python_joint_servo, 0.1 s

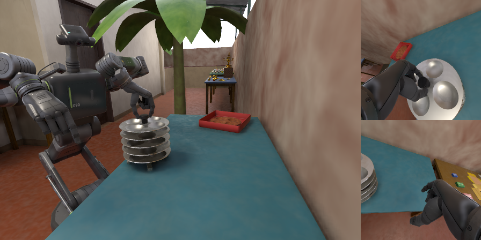R joints 105 60 -76 95 -99 72 -140, 590 -292 213, 0 21 -98, 100 0 0, 56, tips 15 -1 124, 15 95 125, 6 44 74, -10 40 66, -22 39 59. L joints 118 -5 -97 59 77 -112 118, 588 -4 203, 0 0 -100, -48 -88 0, 19, tips 15 -23 124, 16 -71 125, 6 -43 74, -10 -40 66, -21 -39 59. Torso joints 175. Base. Camera 1155 -503 407, -58 76 -30, 80 60 -3
right.servo_j([1.834, 1.049, -1.321, 1.658, -1.730, 1.257, -2.440])
right.gripper.move(0.056)
right.move_thumb(0.015, -0.001, 0.124)
right.move_index(0.015, 0.095, 0.125)
right.move_middle(0.006, 0.044, 0.074)
right.move_ring(-0.010, 0.040, 0.066)
right.move_little(-0.022, 0.039, 0.059)
left.servo_j([2.052, -0.089, -1.687, 1.024, 1.344, -1.953, 2.055])
left.gripper.move(0.019)
left.move_thumb(0.015, -0.023, 0.124)
left.move_index(0.016, -0.071, 0.125)
left.move_middle(0.006, -0.043, 0.074)
left.move_ring(-0.010, -0.040, 0.066)
left.move_little(-0.021, -0.039, 0.059)
torso.move(0.175)
base.move(0.000, 0.000, 0.000)

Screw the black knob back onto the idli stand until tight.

right.servo_j([1.833, 1.049, -1.321, 1.658, -1.729, 1.256, -2.441])
right.move_thumb(0.015, -0.002, 0.124)
right.move_index(0.014, 0.095, 0.125)
right.move_little(-0.021, 0.039, 0.059)
left.servo_j([2.052, -0.091, -1.687, 1.023, 1.344, -1.952, 2.053])
left.gripper.move(0.015)
left.move_thumb(0.015, -0.027, 0.123)
left.move_index(0.016, -0.067, 0.124)
left.move_middle(0.006, -0.044, 0.074)
